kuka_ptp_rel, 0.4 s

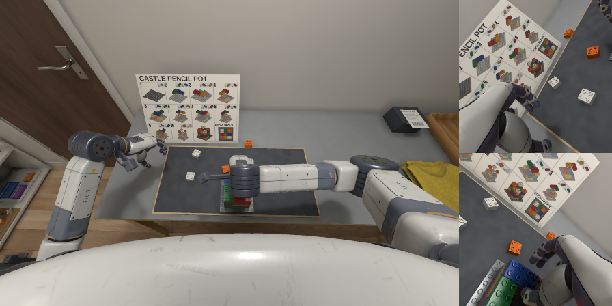R joints 47 27 -88 125 13 -100 91, 383 -29 113, -4 -1 -100, 100 -2 -3, 40, tips 15 19 124, 23 74 126, 6 75 125, -10 40 66, -22 39 60. L joints -1 31 2 121 -133 81 162, 451 261 141, 0 0 -100, -82 57 -1, 54, tips 15 -12 125, 24 -81 125, 6 -81 125, -10 -40 66, -22 -39 60. Torso joints 759. Base. Head -1 58. Camera 119 -1 696, 53 -1 -85, -2 -100 0

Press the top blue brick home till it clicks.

R: PTP_REL {A1 0.60, A2 -1.29, A3 0.62, A4 -3.73, A5 -0.51, A6 2.62, A7 -1.23}
R: GRIP(40.1)
L: PTP_REL {A1 -0.03, A2 0.00, A3 0.01, A4 0.11, A5 -0.03, A6 0.04, A7 0.05}
L: GRIP(54.2)
